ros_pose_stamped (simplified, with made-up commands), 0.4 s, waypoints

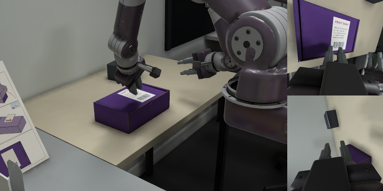R 492 -218 136, 94 -8 -34, -34 -1 -94, 30. L 518 24 125, 28 -52 -81, -5 -85 52, 15. Base. Camera -154 782 543, 59 -70 -40, -77 -64 -1
right_pose: {position: {x: 0.4916, y: -0.2181, z: 0.1361}, orientation: {x: -0.566, y: 0.593, z: -0.429, w: 0.381}}
right_gripper: {position: 0.0296}
left_pose: {position: {x: 0.5182, y: 0.0242, z: 0.1250}, orientation: {x: 0.951, y: 0.012, z: 0.142, w: 0.273}}
left_gripper: {position: 0.0149}
base: {forward: 0.0000, left: 0.0000, turn_left: 0.000}

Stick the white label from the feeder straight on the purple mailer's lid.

right_pose: {position: {x: 0.4921, y: -0.2171, z: 0.1361}, orientation: {x: -0.565, y: 0.593, z: -0.428, w: 0.381}}
left_pose: {position: {x: 0.5062, y: 0.1197, z: 0.1475}, orientation: {x: 0.948, y: 0.012, z: 0.162, w: 0.273}}
left_gripper: {position: 0.0298}
